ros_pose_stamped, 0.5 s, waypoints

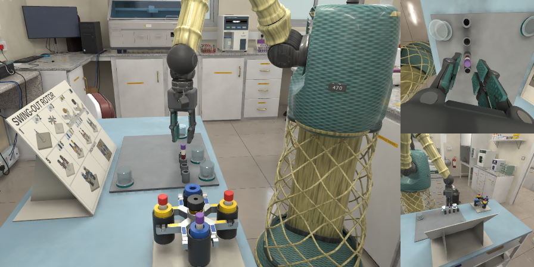R 622 -414 126, 0 0 -100, 26 -97 0, 34. Camera 1387 5 475, -84 -40 -37, -43 90 1
pose: {position: {x: 0.6224, y: -0.4136, z: 0.1256}, orientation: {x: 0.991, y: 0.130, z: -0.001, w: 0.002}}
gripper: {position: 0.0340}

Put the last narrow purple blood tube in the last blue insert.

pose: {position: {x: 0.6214, y: -0.4141, z: 0.0933}, orientation: {x: 0.991, y: 0.130, z: -0.001, w: 0.002}}
